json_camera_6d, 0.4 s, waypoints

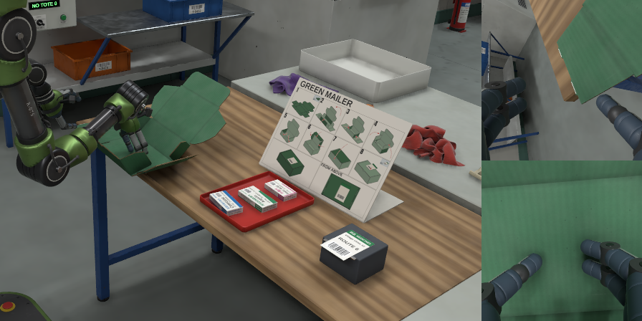R -331 -29 2054, 12 81 57, 63 39 -68, 40, tips 0 -29 146, 12 28 146, -12 28 146. L -554 -160 2175, 36 17 92, 0 98 -18, 73, tips 0 46 145, 12 -45 146, -12 -44 146. Base. Camera 1748, 7 -88 -46
{"right": {"position": [-0.331, -0.029, 2.054], "rotation": [0.770, -0.440, 0.462, 0.626, 0.386, -0.677], "gripper": 0.040, "thumb": [0.000, -0.029, 0.146], "index": [0.012, 0.028, 0.146], "middle": [-0.012, 0.028, 0.146]}, "left": {"position": [-0.554, -0.160, 2.175], "rotation": [0.934, -0.069, -0.350, 0.003, 0.983, -0.185], "gripper": 0.073, "thumb": [0.000, 0.046, 0.145], "index": [0.012, -0.045, 0.146], "middle": [-0.012, -0.044, 0.146]}, "base": [0.000, 0.000, 0.000]}

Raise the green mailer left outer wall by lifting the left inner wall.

{"right": {"position": [-0.332, -0.019, 2.058], "rotation": [0.773, -0.436, 0.461, 0.625, 0.401, -0.669], "gripper": 0.043, "thumb": [0.000, -0.029, 0.145], "index": [0.012, 0.028, 0.146], "middle": [-0.012, 0.031, 0.150]}, "left": {"position": [-0.533, -0.134, 2.202], "rotation": [0.915, 0.021, -0.404, -0.053, 0.996, -0.069], "gripper": 0.073, "thumb": [0.000, 0.045, 0.145], "index": [0.012, -0.045, 0.146], "middle": [-0.012, -0.044, 0.146]}, "base": [0.000, 0.000, 0.000]}
